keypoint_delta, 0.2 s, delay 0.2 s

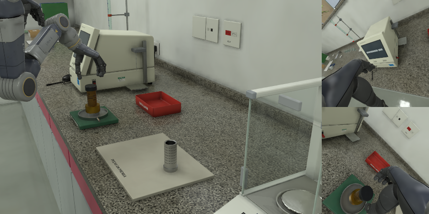R -291 353 1344, 0 100 -1, 81 1 58, 67, tips 15 6 124, 21 87 126, 4 89 125, -12 88 122, -28 91 109. L -561 180 1547, 0 100 0, -48 0 -88, 96, tips 15 12 123, 21 -106 124, 4 -106 125, -13 -107 122, -28 -104 102. Base. Camera 550, 0 35 94, 100 1 0

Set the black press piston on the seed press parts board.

R500520501509500505492500493t499501500i500498500m500495500r500498500l501495500 L500500500500500500500500500 B500500500
